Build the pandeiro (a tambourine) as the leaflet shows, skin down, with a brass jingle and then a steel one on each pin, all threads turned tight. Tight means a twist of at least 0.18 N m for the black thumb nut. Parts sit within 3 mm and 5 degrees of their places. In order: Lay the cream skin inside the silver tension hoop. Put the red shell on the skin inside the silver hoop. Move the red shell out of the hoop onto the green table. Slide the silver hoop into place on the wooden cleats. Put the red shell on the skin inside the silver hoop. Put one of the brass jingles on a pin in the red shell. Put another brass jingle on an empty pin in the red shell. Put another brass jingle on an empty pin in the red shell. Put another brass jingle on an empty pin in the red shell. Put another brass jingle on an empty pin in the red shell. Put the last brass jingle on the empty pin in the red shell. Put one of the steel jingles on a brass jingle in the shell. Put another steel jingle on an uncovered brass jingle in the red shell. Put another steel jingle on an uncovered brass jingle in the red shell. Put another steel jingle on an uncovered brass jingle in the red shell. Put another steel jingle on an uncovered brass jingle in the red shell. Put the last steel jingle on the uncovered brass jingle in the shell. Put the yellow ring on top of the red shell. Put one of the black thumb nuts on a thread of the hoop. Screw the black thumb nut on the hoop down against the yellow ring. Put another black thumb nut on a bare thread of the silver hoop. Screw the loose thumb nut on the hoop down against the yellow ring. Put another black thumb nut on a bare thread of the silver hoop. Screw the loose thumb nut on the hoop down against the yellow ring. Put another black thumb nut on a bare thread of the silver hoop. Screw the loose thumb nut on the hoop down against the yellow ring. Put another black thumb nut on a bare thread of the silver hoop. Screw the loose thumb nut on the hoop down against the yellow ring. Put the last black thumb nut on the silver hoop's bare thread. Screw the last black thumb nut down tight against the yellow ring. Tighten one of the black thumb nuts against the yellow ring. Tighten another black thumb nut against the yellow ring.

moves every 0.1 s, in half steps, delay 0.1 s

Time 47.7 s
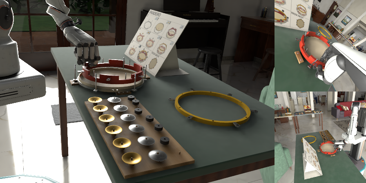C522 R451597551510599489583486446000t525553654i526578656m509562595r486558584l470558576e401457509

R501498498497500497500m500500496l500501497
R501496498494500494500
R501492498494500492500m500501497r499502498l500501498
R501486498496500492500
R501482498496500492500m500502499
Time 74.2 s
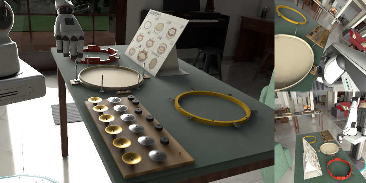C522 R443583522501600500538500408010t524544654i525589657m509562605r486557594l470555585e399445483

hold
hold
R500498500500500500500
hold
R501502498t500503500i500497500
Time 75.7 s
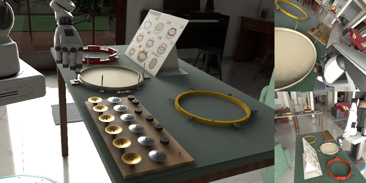C522 R442594522500600500538500408005t525548655i526586657m509562605r486557594l470555585e402448492

hold
hold
Rt500504500i500496500
Rt500506500i500495500
Ri500495500
Rt500504500i501495500
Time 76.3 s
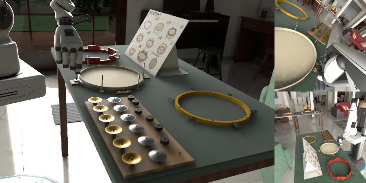C522 R442594522500600500538500408000t525552655i526583657m509562605r486557594l470555585e402448491

Rt500503500i501495500
Ri501494500
Rt500499500i500498500
Rt500503498i500496498m500500498r500500499l500500499
Rt501507496i501493495m500499495r500500496l501500496
Rt501510495i502491494
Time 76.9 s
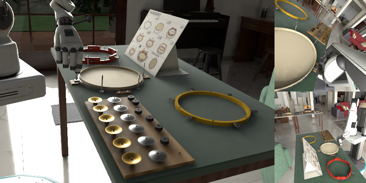C522 R442594522500600500538500408000t525554655i526577657m509562604r486557593l470555584e402448491

Rm500500495r500500496l501501496
Rt501510496i501491496m500500495r500500496l501501496
Rr500500496
Rm500500496r500501496l500501497
Ri502491495m500500496r500501496l500501497
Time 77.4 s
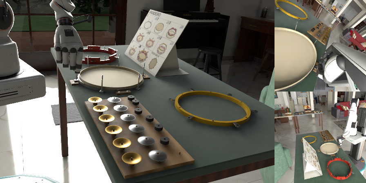C522 R442594522500600500538500408000t524556654i526576657m509561597r486557586l470556578e402448492

hold
R501498496m500500496r499501496l500501497
R502496492
R503496490m500501497r499501497l500501498
R503500490
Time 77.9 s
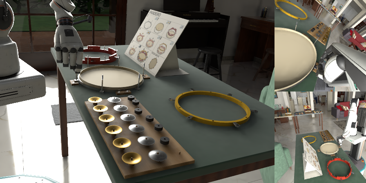C522 R443594522500600500538500408000t524556654i527576657m509561591r486558581l469558574e402448491

R502504492m500502498r500502499l500501499
R499506496
R498508499
R500508500
R501504498
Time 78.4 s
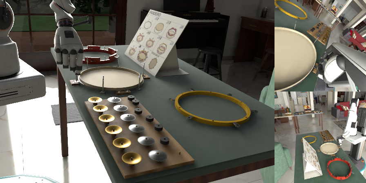C522 R443596521500600500538500408000t524556654i527576657m509564589r486560580l469559572e402448492

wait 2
Rr500501499
Rt501504498i501496498
R501498498t500499500i500500501r500499500
Ri500501500r500499500
Rt500499500i500502500
Rt500498500i500502499
Rt500497499i499503499
Rt500490500i498509500m500499507r500500505l500499502
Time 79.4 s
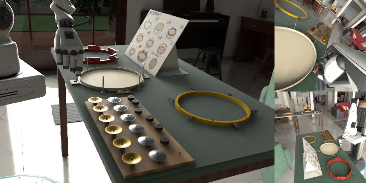C522 R443596521500600500538500408000t524552655i527579656m509564589r486560580l469559572e402448492

Rt500489500i498512500m500497510r500499505l501497507
Rm500497511r500498510l501498505
Rt500497500m499500509l501498508
Rm499501506r500499506l501499506
Rm500501504l501499505
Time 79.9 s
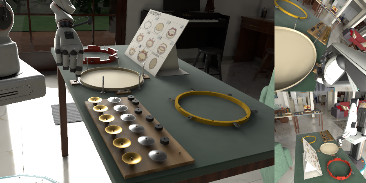C522 R443596521500600500538500408013t524542654i525591656m509561603r486557591l470556582e402448492

Rr500500503
Rl500500501
Rl500500501
R501498498
R500486500
R499468502
R496450513500498500500
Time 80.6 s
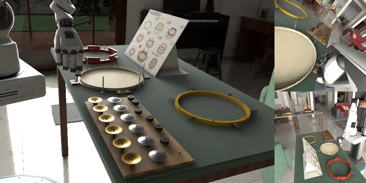C522 R443594521500600500538500408013t524542654i525592657m509561605r486557593l470555585e401447489

R491436529498496499500
R484444560498492499500
R477462593498486499500
R471482613496480499500
R466494622496478499500
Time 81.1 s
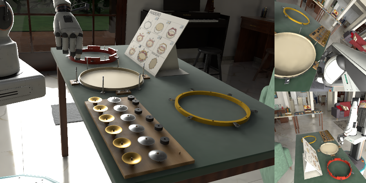C522 R439581537501600498546498411013t524542654i525592657m509561605r486557594l470555585e398448493

R466500623497474497500
R468502618499472497500
R468500618499472497500
R466500622499470497500
R467502620499470497500
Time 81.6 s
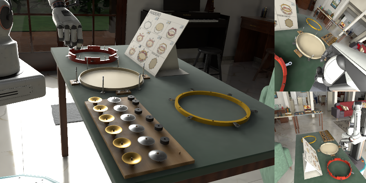C522 R430580570505600494566492425013t524542654i525592657m509561605r486557594l470555585e394459514

R470500618501470498500
R467500620501470496500
R468500618501472496500
R467500620501474496500
R467500620501476496500
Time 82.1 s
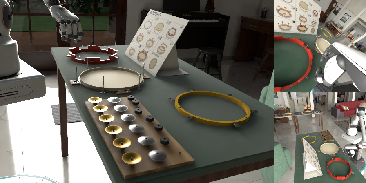C522 R421580603510599492583488445013t524542654i525592657m509561605r486557594l470555585e387475531

R468510609501478496500
R473522601503482499500
R480538578504488499500
R490548547504494499500
R492550525
